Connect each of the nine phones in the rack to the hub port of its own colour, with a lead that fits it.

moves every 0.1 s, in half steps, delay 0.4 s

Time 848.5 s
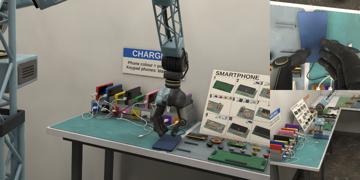C511 R542610608499600504410497544024t500476676i530522678m500523678r470522678e506453541

R519498533510526500500
R519502533510526500500
R517504531511524502500
R516510529511522502500
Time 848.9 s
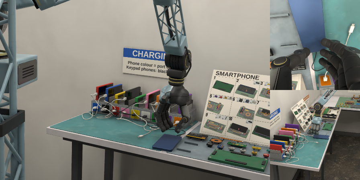C511 R546608617501599511420494560025t500475676i530523678m500523678r470523678e506454543

R516518525508520500500
R510528518506512501500
R506530509502504500500
R502526502
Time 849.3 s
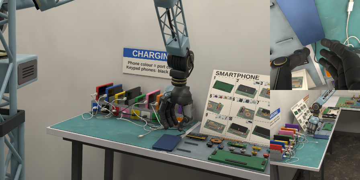C511 R551608624502598518433488573026t500475676i530523678m500523678r470523678e507457545

R498520500
R498512500
hold
hold
